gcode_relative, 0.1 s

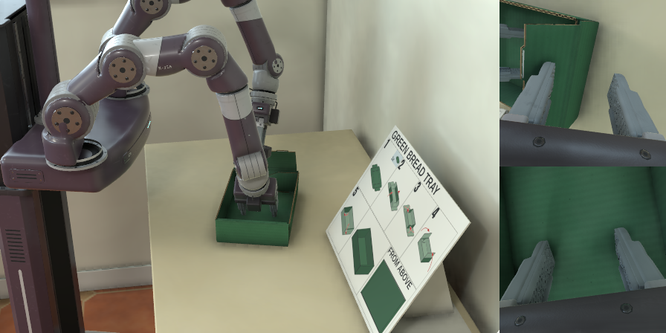R 429 -3 20, 1 55 -83, 100 -1 0, 64. L 401 161 93, -10 -48 -87, 0 88 -48, 56. Base. Camera 635 -1638 980, -12 88 -46, 99 13 -1

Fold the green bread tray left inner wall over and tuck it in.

T2 G91 G1 X-0.6 Y-7.8 Z-5.8 A0.1 B0.0 C0.0 S56.3
